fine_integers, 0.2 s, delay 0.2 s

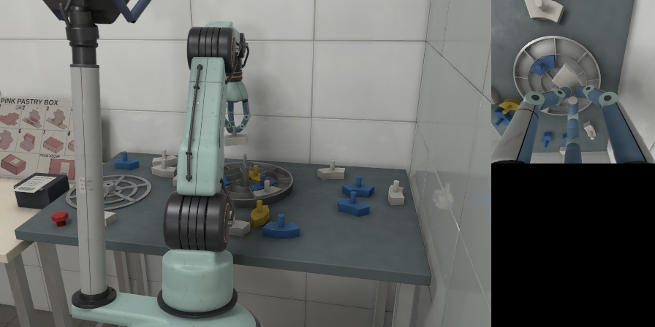R 517 73 170, -2 1 -100, 83 -55 -2, 9, tips 0 -13 146, 11 4 146, -12 7 146. Base. Camera -802 -294 600, 90 23 -37, 23 -97 -2
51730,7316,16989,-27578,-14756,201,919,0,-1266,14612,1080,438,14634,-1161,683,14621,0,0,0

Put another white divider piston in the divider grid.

56556,7373,10641,-27864,-14312,81,0,0,-17,13946,-587,-247,13719,360,-395,13618,-1,3,0
